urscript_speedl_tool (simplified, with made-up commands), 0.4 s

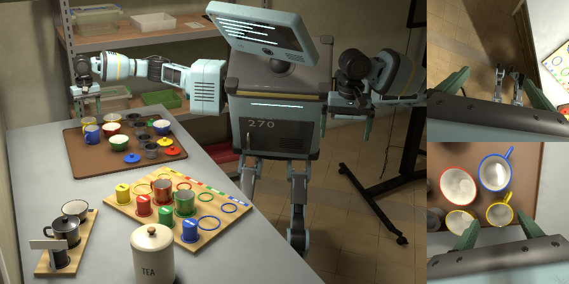R -523 791 1771, 0 100 0, -87 0 -49, 76. L 371 597 1181, 0 100 0, -98 0 17, 110. Base. Camera 1654, 0 46 89, 100 0 0

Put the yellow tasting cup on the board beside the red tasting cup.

right: speedl(in_tool([-0.013, 0.000, 0.002, 0.00, 0.00, 0.00]), a=5)
right: rq_move(79)
left: speedl(in_tool([0.000, 0.000, 0.000, 0.00, 0.00, 0.00]), a=5)
left: rq_move(0)
set_base([0.000, 0.000, 0.000])
